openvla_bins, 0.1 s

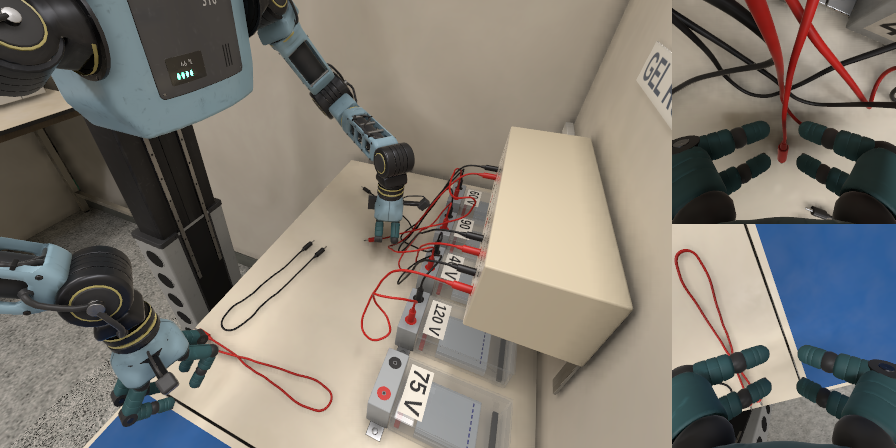R -227 244 488, 15 81 57, -70 49 -52, 23, tips 19 -20 109, 19 20 109, -19 20 109, -19 -20 109. L 127 36 847, 2 78 63, -15 62 -77, 24, tips 19 20 109, 19 -20 109, -19 -20 109, -19 20 109. Base. Camera 580, -2 -78 -63

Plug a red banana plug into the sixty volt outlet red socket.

128 128 128 128 128 128 54 128 128 128 128 128 128 128 128 128 128 128 128 128 128 128 127 132 125 55 128 128 128 128 128 128 128 128 128 128 128 128 128 128 128
